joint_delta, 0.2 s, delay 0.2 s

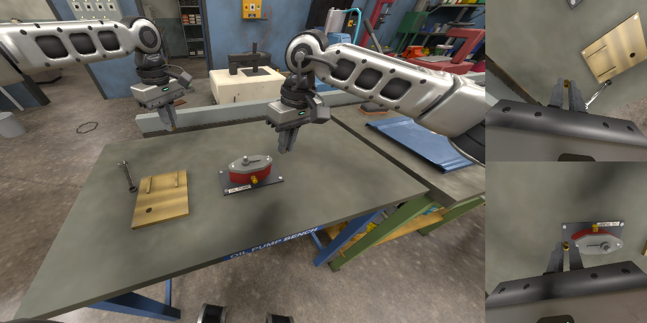R joints 91 21 -79 87 -89 102 -148, 466 -63 129, -1 0 -100, -55 83 0, 11. L joints 111 43 -107 80 105 -91 100, 514 265 144, 0 0 -100, -91 42 0, 11. Torso joints 394. Base. Head 7 43. Camera 122 9 392, 72 8 -69, 11 -99 0

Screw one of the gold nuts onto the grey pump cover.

R498418485400479482369489 L514495476497514510766489 B500500500
